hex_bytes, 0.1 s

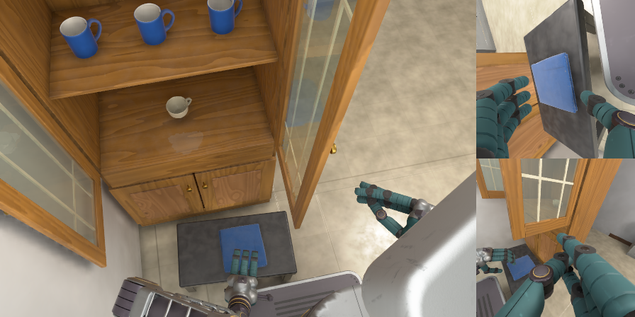R 392 1214 449, -79 28 54, 51 -16 84, 0, tips 0 33 227, 37 15 249, 0 53 253, -37 15 249. L -17 1679 323, 8 73 68, -9 69 -72, 117, tips 0 73 232, 37 -72 235, 0 -72 235, -37 -72 235. Camera 2034, -2 89 46, 100 3 0

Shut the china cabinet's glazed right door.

81477287D8AA7B7886FFF8007D581C8008008008008008008008008007FA74871E7617DD7EC4198008498018007B88018007B58018007B7801
